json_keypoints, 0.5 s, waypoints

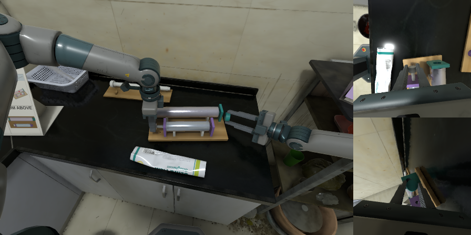R 625 -183 828, 53 80 -26, -50 5 -87, 39. L 540 148 834, -1 6 -100, 99 13 0, 26. Base. Head 6 49. Camera 133 7 1364, 66 7 -75, 10 -100 0
{"right": {"points": [561.4, -279.5, 859.8, 640.0, -184.4, 853.9, 610.9, -181.6, 802.9]}, "left": {"points": [541.2, 141.6, 953.4, 563.1, 151.5, 833.5, 517.1, 145.3, 833.6]}, "base": [0.0, 0.0, 0.000], "head": [0.099, 0.847]}

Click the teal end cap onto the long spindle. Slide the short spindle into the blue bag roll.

{"right": {"points": [561.3, -279.4, 859.9, 630.4, -183.4, 837.3, 620.3, -182.5, 819.7]}, "left": {"points": [543.5, 126.6, 953.0, 552.4, 134.0, 833.1, 532.6, 131.5, 833.2]}}
